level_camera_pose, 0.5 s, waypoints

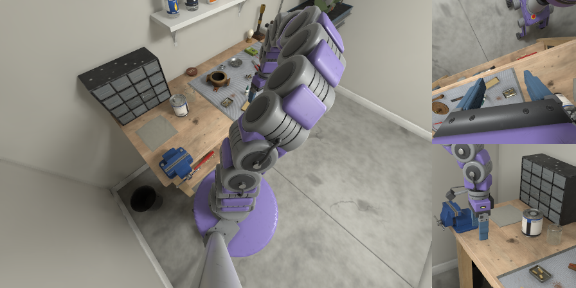R 209 524 541, 1 100 0, -84 1 -54, 83. Base. Camera 804, 0 88 47, 100 0 0
R552631385501600500416501446083 B500500500

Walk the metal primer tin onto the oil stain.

R512636401501600500400501499083
